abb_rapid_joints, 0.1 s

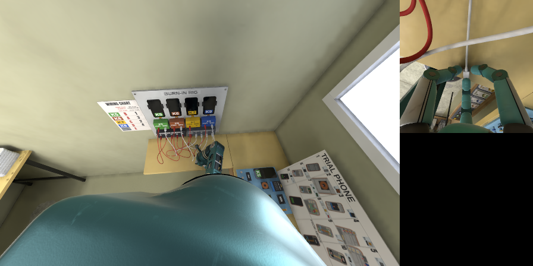R joints -10 12 67 37 -91 75, 393 114 18, -4 -5 -100, 38 -92 3, 22, tips 0 -19 153, 17 10 153, -17 10 152. Torso joints 828. Base. Head 22 57. Camera 94 26 909, 50 20 -84, 37 -93 0
MoveAbsJ [-9.7,11.8,67.1,36.6,-91.1,75.0], vmax, fine, tool0;
g_MoveTo 22.1;
Set_thumb [0.0,-19.3,152.6];
Set_index [16.9,9.8,152.8];
Set_middle [-16.7,9.6,152.0];
Set_torso [827.9];
Set_base [0.0,0.0,0.0];
Set_head [22.0,57.3];

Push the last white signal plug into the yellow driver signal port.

MoveAbsJ [-9.7,11.8,66.8,36.7,-90.9,74.9], vmax, fine, tool0;
g_MoveTo 22.5;
Set_thumb [0.0,-18.7,152.1];
Set_index [16.9,10.2,152.9];
Set_middle [-17.0,10.1,152.0];
Set_head [21.9,57.3];
